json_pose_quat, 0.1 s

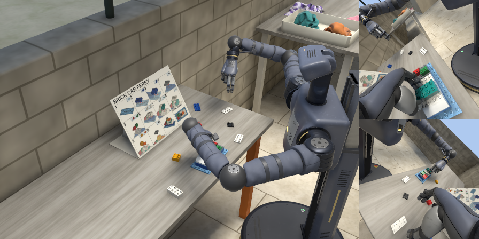R 357 -421 164, 0 0 -100, 18 98 0, 76, tips 15 1 124, 24 92 125, 7 92 125, -10 40 66, -22 39 59. L 479 -5 66, 0 -1 -100, 42 91 -1, 25, tips 14 -27 124, 24 -67 125, 4 -67 124, -10 -43 56, -22 -42 51. Base. Camera 473 1349 1177, 7 -82 -57, -100 -9 0
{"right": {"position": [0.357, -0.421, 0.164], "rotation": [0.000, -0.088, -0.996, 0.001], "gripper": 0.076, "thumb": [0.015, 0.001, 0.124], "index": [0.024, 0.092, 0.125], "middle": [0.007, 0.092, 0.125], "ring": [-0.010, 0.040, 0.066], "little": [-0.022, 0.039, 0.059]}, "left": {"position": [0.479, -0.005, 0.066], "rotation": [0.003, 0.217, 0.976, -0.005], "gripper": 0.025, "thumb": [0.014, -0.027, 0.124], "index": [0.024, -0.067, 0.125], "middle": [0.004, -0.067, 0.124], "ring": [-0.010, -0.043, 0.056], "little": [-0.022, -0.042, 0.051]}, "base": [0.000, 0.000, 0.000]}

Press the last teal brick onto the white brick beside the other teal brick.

{"right": {"position": [0.358, -0.422, 0.164], "rotation": [0.001, -0.088, -0.996, 0.000], "middle": [0.007, 0.093, 0.125], "little": [-0.021, 0.039, 0.059]}, "left": {"rotation": [0.003, 0.217, 0.976, -0.006], "thumb": [0.014, -0.026, 0.124], "index": [0.024, -0.068, 0.125], "middle": [0.004, -0.068, 0.124]}}
